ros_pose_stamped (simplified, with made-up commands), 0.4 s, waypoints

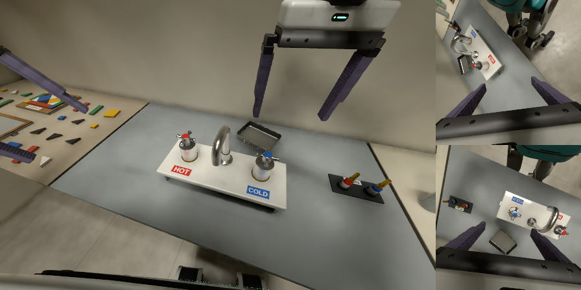R 423 -122 271, 0 0 -100, 0 100 0, 128. L 343 355 251, 15 -43 -89, -65 63 -42, 128. Base. Camera 150 7 444, 69 6 -73, 9 -100 0
right_pose: {position: {x: 0.4231, y: -0.1221, z: 0.2707}, orientation: {x: 0.000, y: 1.000, z: 0.001, w: 0.001}}
right_gripper: {position: 0.1280}
left_pose: {position: {x: 0.3426, y: 0.3555, z: 0.2505}, orientation: {x: 0.358, y: -0.903, z: 0.237, w: 0.009}}
left_gripper: {position: 0.1280}
base: {forward: 0.0000, left: 0.0000, turn_left: 0.000}

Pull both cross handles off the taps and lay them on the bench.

right_pose: {position: {x: 0.4228, y: -0.1222, z: 0.2702}, orientation: {x: 0.000, y: 1.000, z: 0.001, w: 0.001}}
left_pose: {position: {x: 0.3740, y: 0.2456, z: 0.2381}, orientation: {x: 0.130, y: -0.967, z: 0.216, w: 0.035}}
base: {forward: -0.0001, left: 0.0000, turn_left: 0.000}
